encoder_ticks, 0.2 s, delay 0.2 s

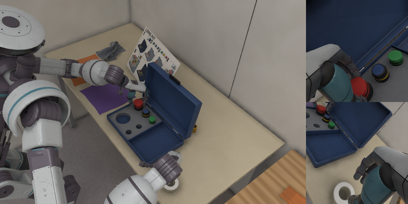R joints -18 53 61 121 90 -76 -27, 413 -595 136, -1 1 -100, 90 43 0, 40, tips 21 28 153, 30 88 154, 6 88 155. L joints 76 19 -63 120 22 -97 55, 609 -122 77, 3 0 -100, -95 31 -3, 49, tips 21 -21 154, 30 -90 155, 7 -92 155. Torso joints 418. Base. Camera -86 -1047 1263, 46 53 -72, 77 -64 2
1848,2654,2740,3421,3067,1182,1741,40,21,28,153,30,88,154,6,88,155,2914,2259,1328,3418,2297,942,2678,49,21,-21,154,30,-90,155,7,-92,155,418,0,0,2048

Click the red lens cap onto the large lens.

1848,2654,2740,3421,3067,1182,1741,40,21,28,153,29,88,154,6,88,155,2913,2260,1328,3417,2297,942,2678,64,21,-15,153,30,-100,154,7,-99,154,418,0,0,2048
